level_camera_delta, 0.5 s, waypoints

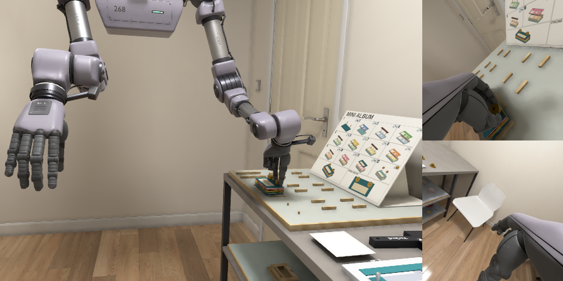R -287 162 602, 0 100 0, 23 0 -97, 96, tips 15 -12 123, 26 105 124, 5 106 125, -16 106 122, -40 102 103. L 235 287 1069, 0 100 0, -2 0 -100, 19, tips 15 -30 124, 22 -64 126, 5 -63 125, -11 -40 65, -27 -38 59. Base. Camera 1154, 0 15 99, 100 -3 0

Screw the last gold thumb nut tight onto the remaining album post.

R500500500 L499502500499624500483t501485496i499508497m500508496r500500494l500500495 B500500500
